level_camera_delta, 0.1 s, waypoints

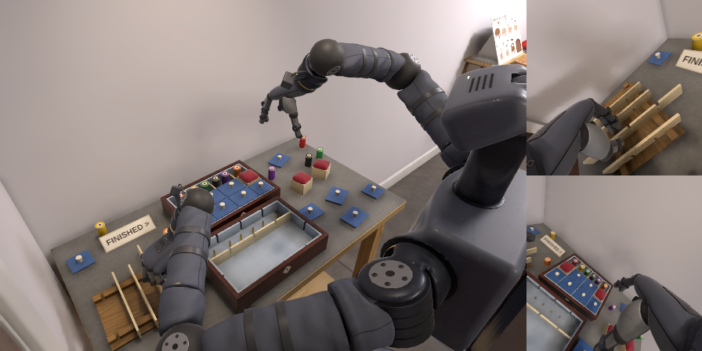R 47 428 775, 0 100 0, -73 0 69, 96, tips 15 -12 123, 23 106 124, 6 106 125, -10 40 66, -21 39 60. L -238 695 514, 0 100 0, 86 0 51, 14, tips 15 -32 125, 24 -62 125, 6 -62 125, -10 -40 66, -21 -39 59. Base. Camera 776, 0 60 80, 100 0 0

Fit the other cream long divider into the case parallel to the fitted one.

R499500500t500500500i500500500r500500501l500500500 L488507492500490500501t500502500i500500500m500500500r500499500l499500500 B500500500
